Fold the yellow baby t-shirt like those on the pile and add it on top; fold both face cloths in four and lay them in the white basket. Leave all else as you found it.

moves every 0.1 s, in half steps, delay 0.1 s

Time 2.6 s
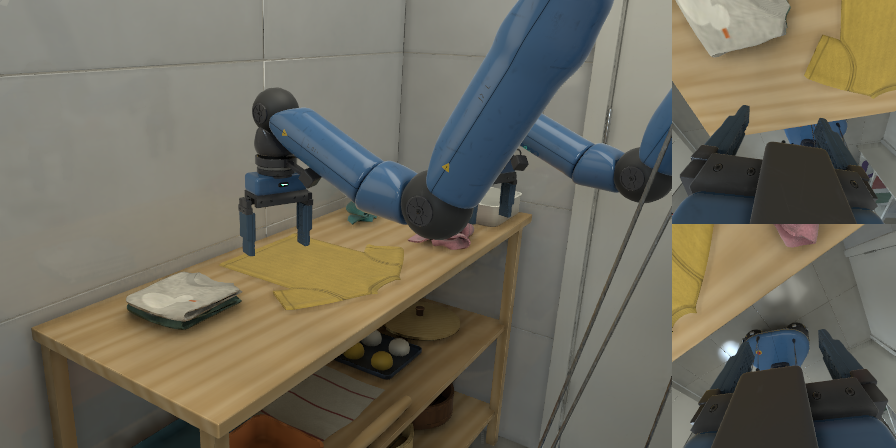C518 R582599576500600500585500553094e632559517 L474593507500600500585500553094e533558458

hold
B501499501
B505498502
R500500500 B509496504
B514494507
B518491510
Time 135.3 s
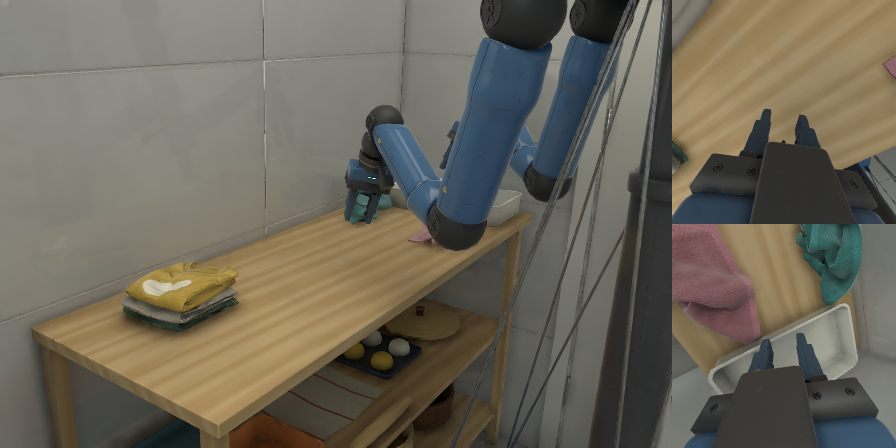C518 R577596668461591513436463567036e618581593 L513605591480596521598518510037e551580509

R505500505502486498500 L554514549493524497500
R505500505502488498500 L556514549493524497500
R506500503502490498500 L556514547493524497500
R504500501502490498500 L554512547493524495500
R502498500502492498500 L554512547495524495500
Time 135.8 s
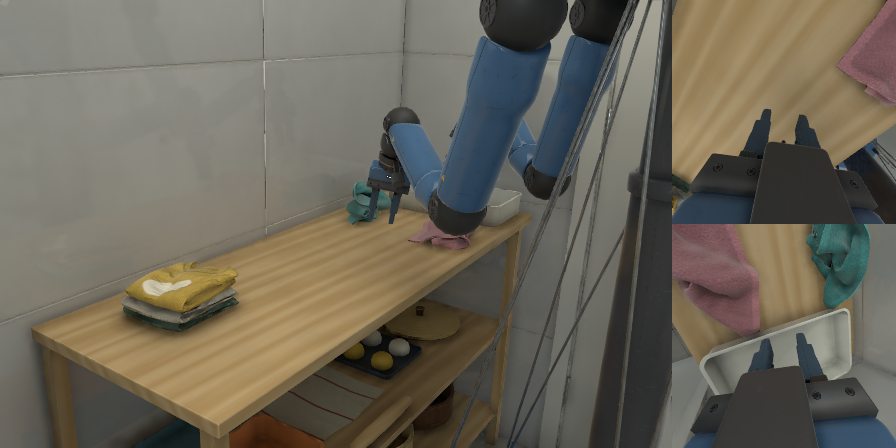C518 R579596670461592511427463558036e618581595 L528609604487598517598516485037e553576519

R500498500502494500500 L551512544494522497500
L547514541493522497500
R502500498500500500500 L544512539493522497500
L538512534494520497500
L534512527494520497500
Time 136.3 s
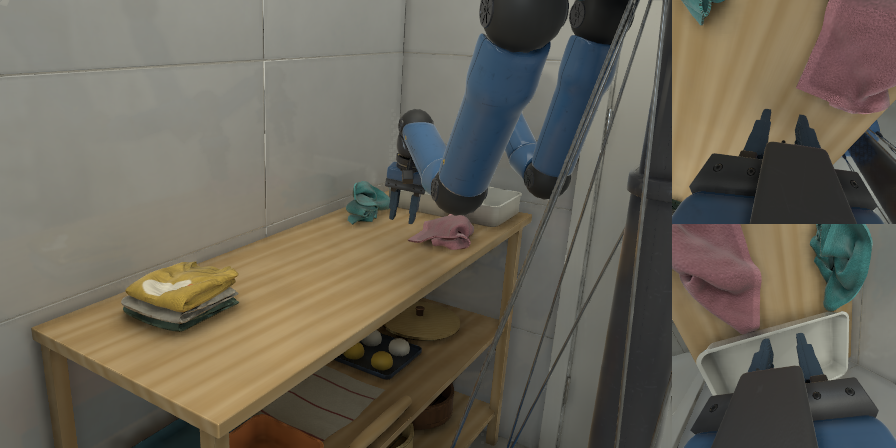C518 R580596670461592510425462554036e618581596 L542613616494599512593510463037e555570531

L528512524495520495500
L525512519497518495500
L520512514496518497500
L512510510496516499500
L509510506496512497500
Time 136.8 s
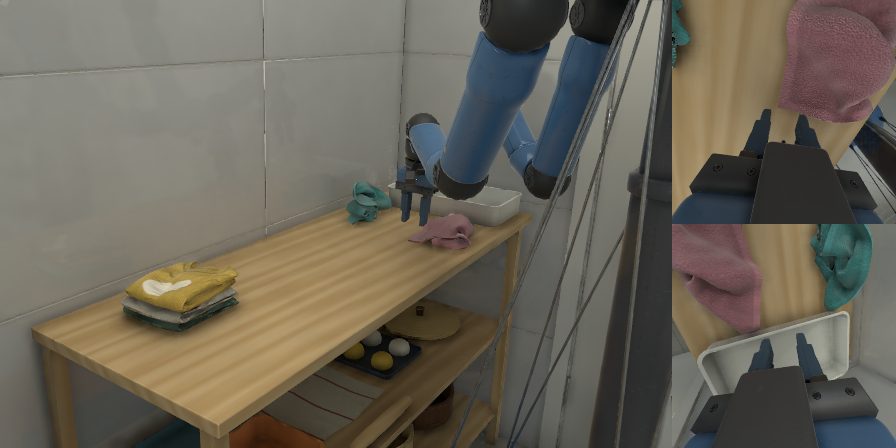C518 R580596670461592510425462554036e618581596 L549617622499600508585505447037e557565538

L507510503496508497500
L506510503
L506510503498500498500
L504510503
L502508502498500498500
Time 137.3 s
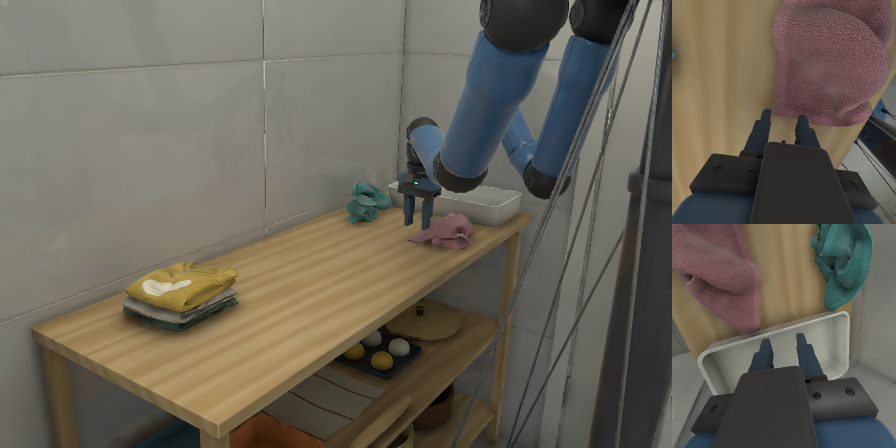C518 R580596670461592510425462554036e618581596 L551620623501600505581502441037e557563540

L502508500
L502508500
L502510498500500498500
hold
hold
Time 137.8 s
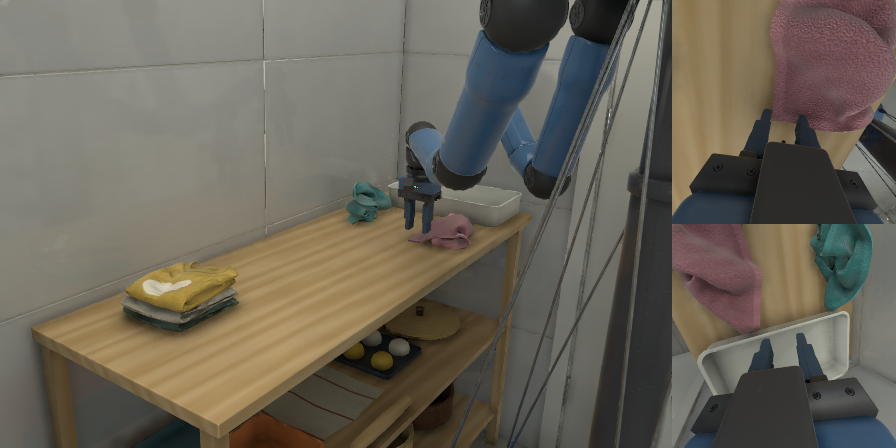C518 R580596670461592510425462554036e618581596 L552622624503600504581500441037e557562541

hold
L500500500
hold
R498500498
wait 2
R500500500
hold
L500500500
L502510498498500502500
